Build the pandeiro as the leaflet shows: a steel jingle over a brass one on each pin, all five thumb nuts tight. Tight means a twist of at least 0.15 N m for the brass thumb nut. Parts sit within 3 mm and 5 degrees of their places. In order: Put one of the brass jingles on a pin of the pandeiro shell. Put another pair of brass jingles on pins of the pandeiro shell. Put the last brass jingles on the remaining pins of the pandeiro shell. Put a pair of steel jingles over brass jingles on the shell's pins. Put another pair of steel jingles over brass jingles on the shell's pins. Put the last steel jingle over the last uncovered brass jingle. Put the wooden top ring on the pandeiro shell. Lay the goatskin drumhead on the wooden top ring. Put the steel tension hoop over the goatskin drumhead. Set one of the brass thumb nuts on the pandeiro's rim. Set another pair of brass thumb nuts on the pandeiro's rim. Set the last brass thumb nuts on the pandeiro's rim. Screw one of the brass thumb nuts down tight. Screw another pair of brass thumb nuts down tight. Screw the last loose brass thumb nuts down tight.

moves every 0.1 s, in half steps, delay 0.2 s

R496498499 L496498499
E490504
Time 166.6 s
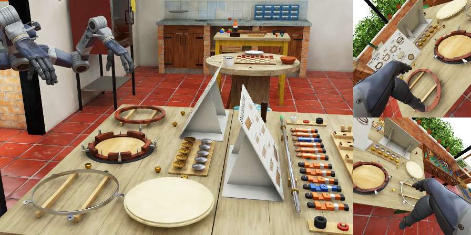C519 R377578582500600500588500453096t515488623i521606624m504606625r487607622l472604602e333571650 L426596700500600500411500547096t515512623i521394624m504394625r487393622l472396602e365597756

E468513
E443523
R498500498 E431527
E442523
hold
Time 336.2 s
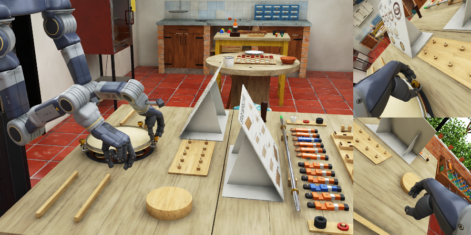C519 R452628514500600500600500491031t515524625i523570625m506570625r490540566l479539560e369613551 L474643610501600500461500408026t514474625i523433625m506433625r490460566l479461560e407607638

hold
hold
hold
L502502500
hold
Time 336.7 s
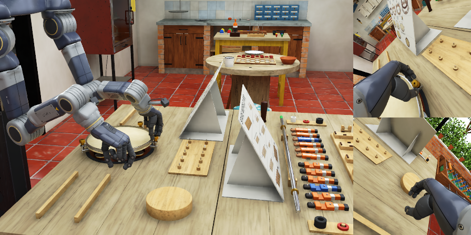C519 R452628514500600500600500491031t515524625i523570625m506570625r490540566l479539560e369613551 L473643610500600500463500407026t514474625i523433625m506433625r490460566l479461560e407607637

L500500502
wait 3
L498500500t501494500i500508500m500505500
Li500510500
Lt500494500i500505500m500505500
L500500502500504500500t500500499m500506500
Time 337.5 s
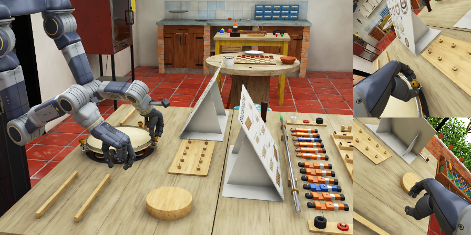C519 R452628514500600500600500491031t515524625i523570625m506570625r490540566l479539560e369613551 L474643610500600500463500407019t515471625i524438626m506436626r490460566l479461560e407607637

L500500502500522500500m500505500
L498500502500544500500t501490498i499506499m500503499r500500499l500500499
L498500500498574500500t502483496i499508498m500504497r500500497l501500497
L498500500498598500500t501487497i499506498m500501498
L498500500500606498500t500486496i499506498m500503498r500500497
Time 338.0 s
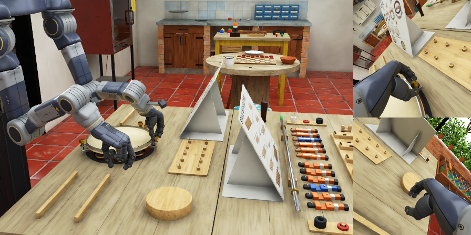C519 R452628514500600500600500491031t515524625i523570625m506570625r490540566l479539560e369613551 L474643610500600500442500418016t515471625i524440626m506440626r490460565l478461559e401610643

L498498500500606498500t500484496i499507498m500505498r500500497l501500497
L498498502500602498500t500483494i499509497m499506497
L500498502500596498500t501481494i498510497m499508497r500500497
L500498502500594498500t501480493i498511496m499509496r500499497l500500498
L500498502498592498500l500500498
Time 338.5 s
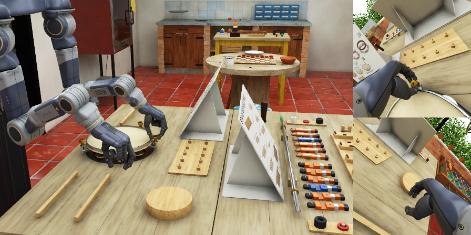C519 R452628514500600500600500491031t515524625i523570625m506570625r490540566l479539560e369613551 L474644610499600500400499501014t516468624i524440626m506439625r490460561l479461555e383614650

L500498502498594500500r500499498l500500498e529496513
L500498502500602500500m500508497r500499498l500499498
L500498502500610500500
L500498502498612500500
L500498502498612500500t500480493r499499499l500499499
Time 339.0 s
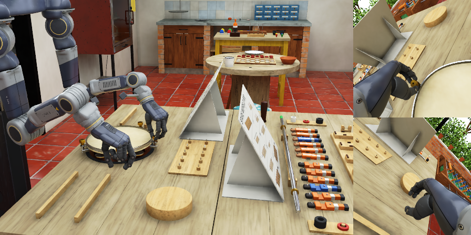C519 R452628514500600500600500491031t515524625i523570625m506570625r490540566l479539560e369613551 L474644610500600501440499580013t516468624i525441625m505440625r490459557l479460552e392612654

L500498502498612500500
L500498500498612502500
L500498500500612502500
L500496500500614502500
L500496500500614502500i497511496r500499499l500499500
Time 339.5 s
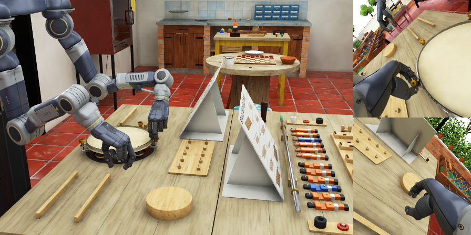C519 R452628515500600500600500491031t515524625i523570625m506570625r490540566l479539560e369613551 L474644610501600500538500592013t516468624i525440625m505440625r490458556l478459551e419601658

L500498500500612502500
L498496500500612500500t499481493
L498496500500612500500
L498496500502612500500
L498496500502600500500e520470464
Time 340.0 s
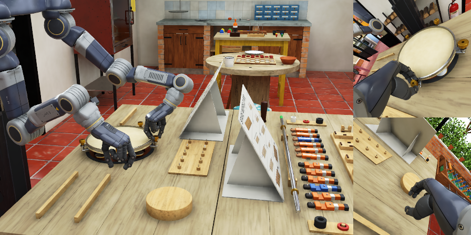C519 R452628514500600500600500491031t515524625i523570625m506570625r490540566l479539560e369613551 L474644610501600499599499512013t516468624i524440625m505440625r490457556l478458551e437584646

L498496500502560502500
L498496500502522502500
hold
hold
Lt499482494i497512496
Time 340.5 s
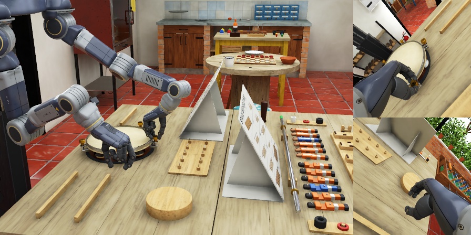C519 R452628514500600500600500491031t515524625i523570625m506570625r490540566l479539560e369613551 L474644610500600500589500455013t515468624i524440625m505439625r490457556l478458551e440580641

Lt499485495i498511496m501507496
L496496501t499488496i498510496m501506497
L496494501
Li498509497
Lt500484495i498509497
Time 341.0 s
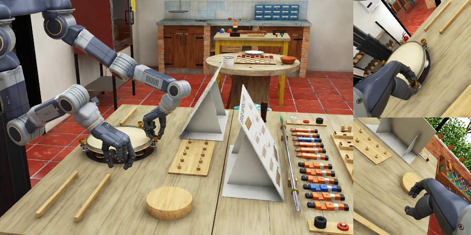C519 R452628514500600500600500491031t515524625i523570625m506570625r490540566l479539560e369613551 L474644610500600500589500455014t514469624i524441625m506439625r490457556l478458551e440581642

Lt501482495i498510497m500508497
Lt501481494i498511496
Lt500491497i499505498m500504498
Lt500501500i499500500m500500499
L496496501500486500500t500502500i500498500m500499500
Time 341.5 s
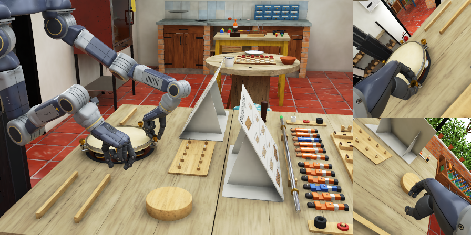C519 R452628514500600500600500491031t515524625i523570625m506570625r490540566l479539560e369613551 L474643610500600500590500455014t514468624i525441625m507439625r490457556l478458551e440581642

L496496501500466500500t500503500i500497500m500497500
L496498501500438498500t500503500i500496500m500496500
L498500502500410498500t501504500i499494500m500496500r500501502l500501502
L498500502500394500500t501502500r500501503l500501503
L498498502498388500500r500502507l501502506e460548556
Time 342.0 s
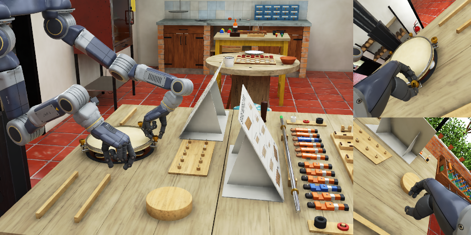C519 R452628514500600500600500491031t515524625i523570625m506570625r490540566l479539560e369613551 L474643610501600500600499498023t514473624i524436626m507434625r490458556l478458551e438583646

L496498503498388500500r500500505l501501503
L496498501500390500500r500501503l501502504
L496500499500390500500r500500502l501501503
L496500501500388500500r500500502
L498498500500388500500r500500502
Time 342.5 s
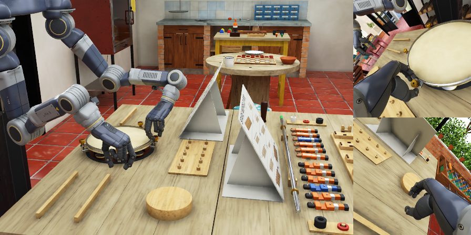C519 R452628515500600500600500491031t515524625i523570625m506570625r490540566l479539560e369613551 L474643610500600500552500586026t514474624i524432626m507433625r490459563l479461557e421600658

L498498500500390500500r500500502l500500501
L498500498500390500500
L498500498500388500500
L498498498500390500500r500500501
L498498498502394500500
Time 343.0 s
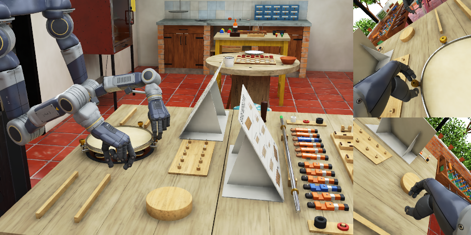C519 R452628515500600500600500491031t515524625i523570625m506570625r490540566l479539560e369613551 L474643610500600500451500587026t514474624i524432626m507433625r490459565l479461559e393612655

L498500498502398500500
L498500498502404500500
L497500496502406500500
L497500496502406500500
L500500498502404500500e547496481
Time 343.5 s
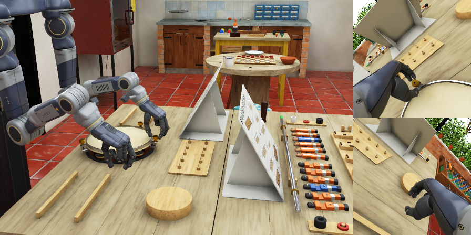C519 R452628514500600500600500491031t515524625i523570625m506570625r490540566l479539560e369613551 L474643610500600499400500502026t514474624i524432626m507433625r490459566l479461559e382614651

L500502498502398500500
L497500496502394502500
L498498498502390502500
L498498498502392502500
L498496498502426502500
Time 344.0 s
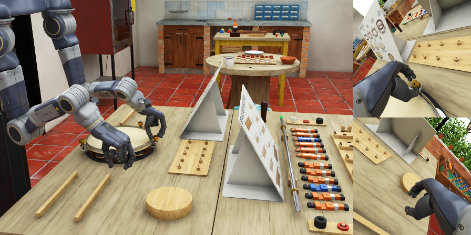C519 R452628514500600500600500491031t515524625i523570625m506570625r490540566l479539560e369613551 L474643610500600499435499424026t514474624i524432626m507433625r490459566l479461559e399610643

L497496496502470502500
hold
hold
hold
hold
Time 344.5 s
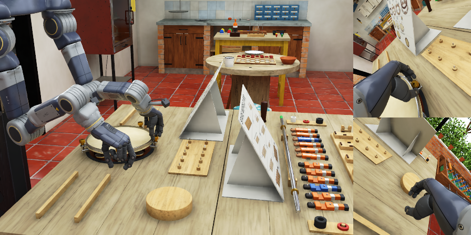C519 R452628514500600500600500491031t515524625i523570625m506570625r490540566l479539560e369613551 L474643610500600500463500407026t514474624i524432626m507433625r490459566l479461559e406607636

hold
L500502502
hold
hold
hold
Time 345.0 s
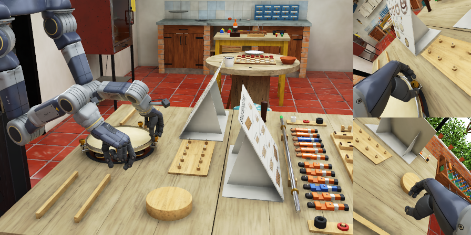C519 R452628514500600500600500491031t515524625i523570625m506570625r490540566l479539560e369613551 L474643610500600500463500407026t514474624i524432626m507433625r490459566l479461559e407607636

L500500500t501493500i500506500m500505500
Lt501489500
Lt501498500i500506500m500505500
L498498500500504500500t501501500i500506500m500505500
L500500502500520500500t501496499i500502500m500501500
L500500502500544500500t501487497i499504498m499504498r500500499l500500499
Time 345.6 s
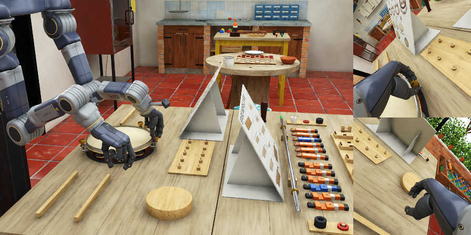C519 R452628514500600500600500491031t515524625i523570625m506570625r490540566l479539560e369613551 L474643609500600500460500408018t515472625i524439626m507438626r490459566l479461559e407607636

L498500500500574500500t502479494i499506497m499506496r500500497l501500497
L498500502498598500500t502476492i499508497m499509496
L498500502498610498500t501478492m500509496r500500497
L498498502500610498500t499479492r500500497l501499497
L501498504500604498500t499479493
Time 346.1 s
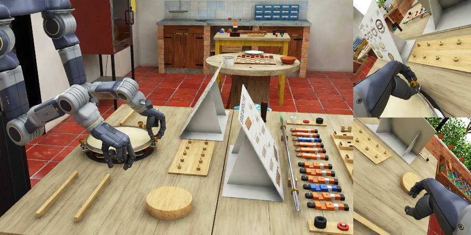C519 R452628514500600500600500491031t515524625i523570625m506570625r490540566l479539560e369613551 L474644609499600500410499456013t517468624i524441625m505439625r490459563l479461557e392613647

L501498504500598498500i498508497r500500497
L501498504500594498500t498479493r500499497l500500498
L503498504498592498500
L503498504498594498500e531498514
L503498504498602498500r500499498l500499498
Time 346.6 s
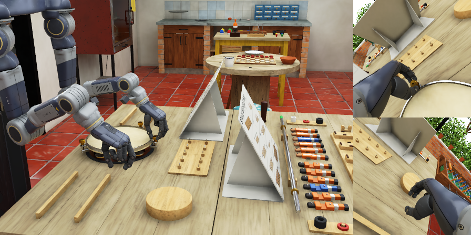C519 R452628514500600500600500491031t515524625i523570625m506570625r490540566l479539560e369613551 L474644609499600501411499545013t517468625i524441625m506439625r490459559l479460553e383614650

L503498504498610500500
L502498502498612500500
L504498501498612500500t497479492r499499499l500499499
L504498501498612500500
L502498502498612500500
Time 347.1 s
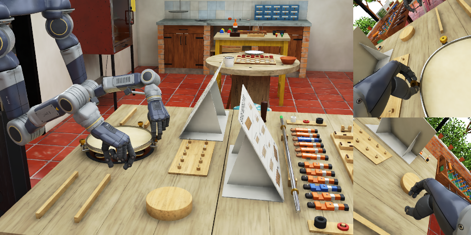C519 R452628515500600500600500491031t515524625i523570625m506570625r490540566l479539560e369613551 L473644610500600501489499599013t517468625i524441625m506439625r490458557l479459551e403609656

L502496500498612500500t496480493
L502496500498612500500
L502496498500612500500
L502496498500612500500
L502496498500614500500
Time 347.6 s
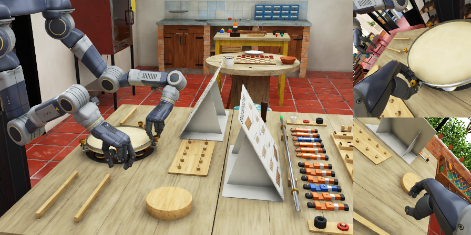C519 R452628515500600500600500491031t515524625i523570625m506570625r490540566l479539560e369613551 L474644610500600500581500559013t515467624i524440625m506438625r490457556l478458551e429593654

L499496496500614500500
L499496496500612500500
L497496496500598500500
L497496496500556500500t499482494m500512495
hold
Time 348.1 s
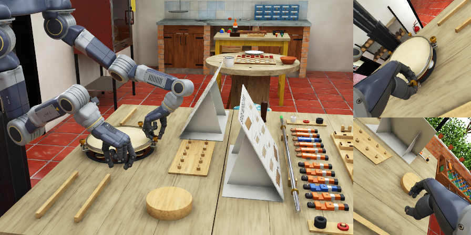C519 R452628514500600500600500491031t515524625i523570625m506570625r490540566l479539560e369613551 L474644610500600500593499463013t513467624i524441625m506437625r490457556l478458551e439582641

L496496499502504500500
hold
L498496498500500500500
hold
Lt500488496i499505498m500508497
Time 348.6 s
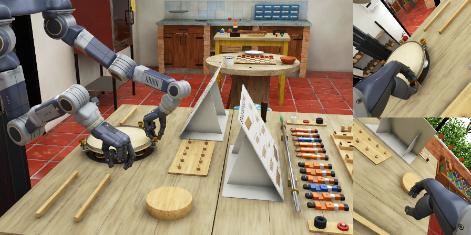C519 R452628514500600500600500491031t515524625i523570625m506570625r490540566l479539560e369613551 L474644610500600500589500455013t513467624i524441625m506437625r490457556l478458551e439581641

L496496499t500497499i500501499m500502499
L495494497500492500500t500501500i500499500m500499500
L495494497500474500500t500502500i500498500m500498500
L496496499500450500500t500503500i500497500m500497500e502496512
L496498501500420500500t500505500i499495500m500495500r500500501l500500501
L498498500500398500500t501504500i499495500m500498500r500501502l500501504
